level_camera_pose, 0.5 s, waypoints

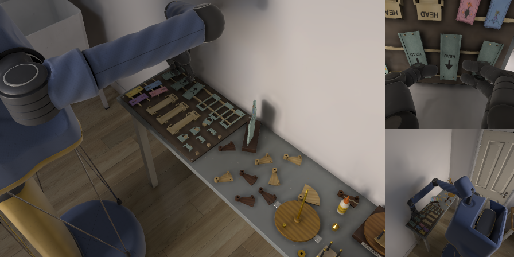R -109 1182 1379, 2 100 0, -64 1 76, 46, tips 0 -35 158, 15 33 160, -15 33 160. Base. Camera 2033, -4 75 66, 100 5 0
R473796595502600500436501576046t500500500i500500500m500500500 B500500500

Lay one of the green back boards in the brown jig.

R471803593502600500436501577046t500500501
